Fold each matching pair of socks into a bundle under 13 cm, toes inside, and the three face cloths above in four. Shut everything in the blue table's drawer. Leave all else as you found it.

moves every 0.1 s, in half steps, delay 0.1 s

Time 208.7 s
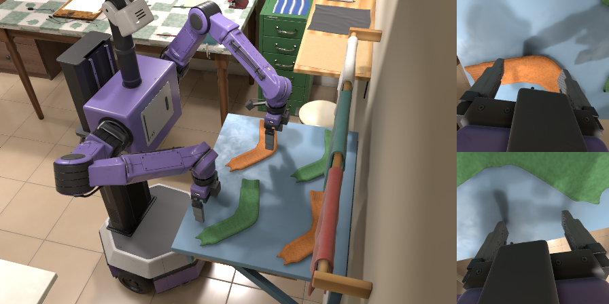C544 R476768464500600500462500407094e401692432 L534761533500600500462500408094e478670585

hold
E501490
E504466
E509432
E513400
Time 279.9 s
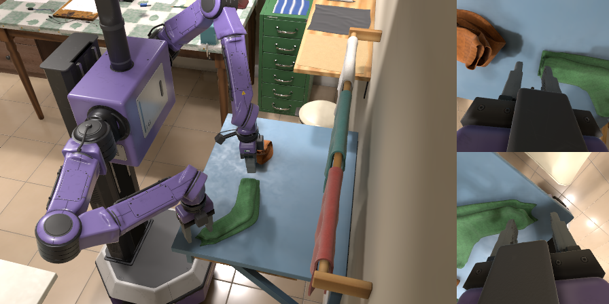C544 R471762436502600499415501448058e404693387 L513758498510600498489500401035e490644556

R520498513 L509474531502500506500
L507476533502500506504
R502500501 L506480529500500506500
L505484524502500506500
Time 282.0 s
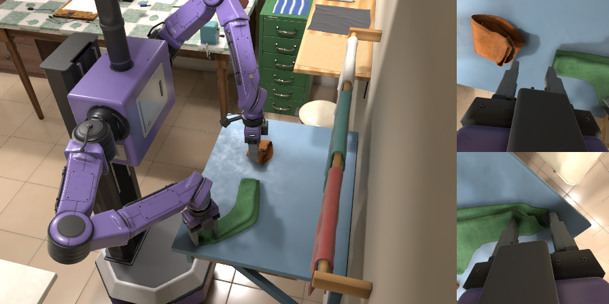C544 R475770439503600502416504447055e409695387 L515751506504600499488500401047e492641567

R505504503501500502486 L500500500
R507504504499500502500
R507504504499500502493
R508504506e515508502
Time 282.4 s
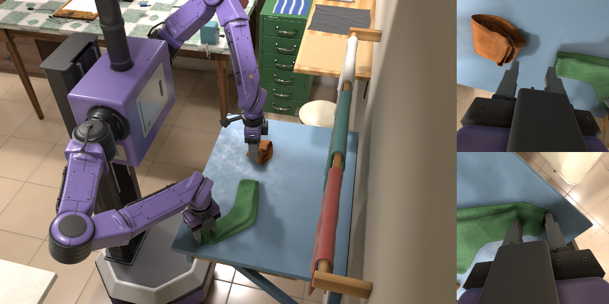C544 R475770439503600502416504446041e410694387 L515751506504600499488500401047e492641567

R507504504499500502493
R507504504
R507504504499500502494
R508504506
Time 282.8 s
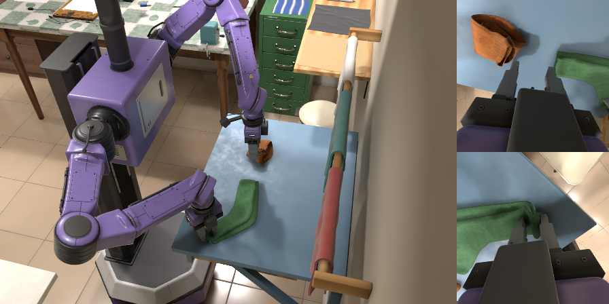C544 R477770440503600501416503446026e412695387 L515751506504600499488500401047e492641567

R508504506499500502493
R508504506
R507504504499500502495
R507504504
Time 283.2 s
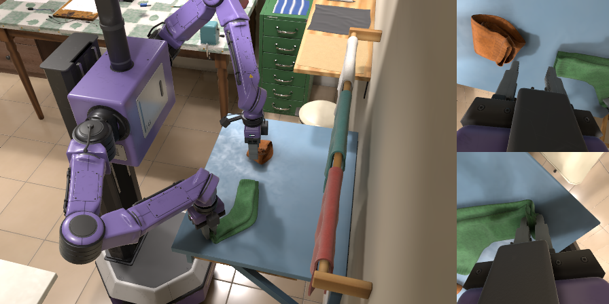C544 R478770441502600501416502446013e415695388 L515751506504600499488500401047e492641567

R507504504
R507502504501500502500
R508502506
R507504504501500502495
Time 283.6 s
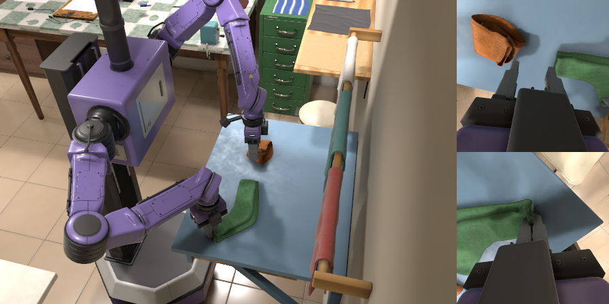C544 R480770442501600500416501446007e417695388 L515751506504600499488500401047e492641567

hold
hold
hold
R502492501
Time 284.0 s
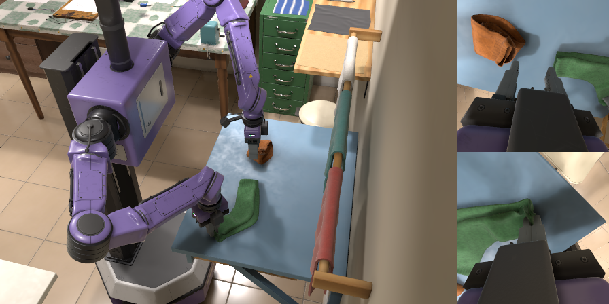C544 R480770442500600500416500446004e419695388 L515751506504600499488500401047e492641567

R505480505
R510468507
R511462509
R513460511
